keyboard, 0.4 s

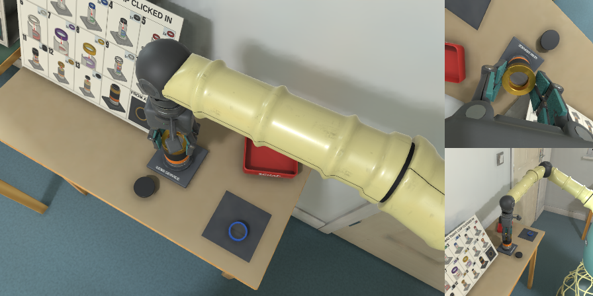R -53 610 291, 0 100 0, -99 0 17, 55. Camera 1460, 7 91 41, 100 -8 0

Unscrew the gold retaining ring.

> q13 z13
